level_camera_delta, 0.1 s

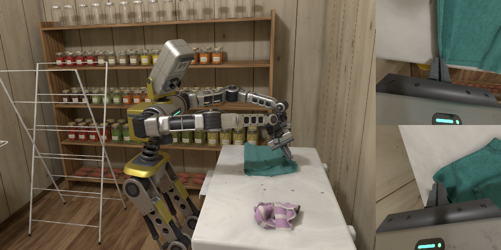R 447 611 1395, 48 88 -2, -88 48 5, 2. L 478 652 1689, -3 100 1, -96 -3 27, 2. Base. Camera 1535, -1 30 95, 100 4 0

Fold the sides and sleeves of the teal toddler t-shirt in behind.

R481481506500514503498 L489493502498501494503 B500500500
